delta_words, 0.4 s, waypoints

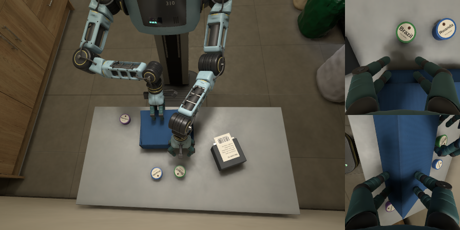R -125 836 342, -1 92 -40, -2 -40 -92, 47, tips 19 -33 131, 19 31 131, -19 31 131, -19 -32 131. L -24 892 178, -1 97 -26, -100 0 3, 49, tips 19 33 131, 19 -32 131, -19 -33 131, -19 32 132. Base. Camera 966, -7 93 37, 100 7 0

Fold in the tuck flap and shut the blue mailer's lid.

R down 9 near 5 tipaway 2 close 21t500506499i500494499m500494499r500509498 L down 1 away 1 tipaway 0 open 1t500500500i500499500m500500500r500501499 B501500500
